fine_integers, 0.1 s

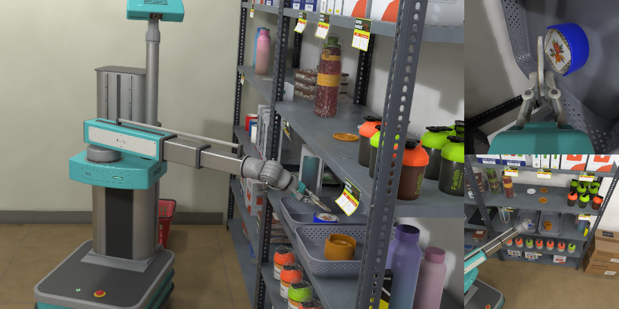R 232 889 826, -33 78 -53, 21 -49 -85, 5. Camera 2046 938 1507, -94 -19 -28, -21 98 6
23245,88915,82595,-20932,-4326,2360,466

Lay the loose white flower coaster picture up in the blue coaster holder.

22429,90444,82072,-21205,-4372,2330,0
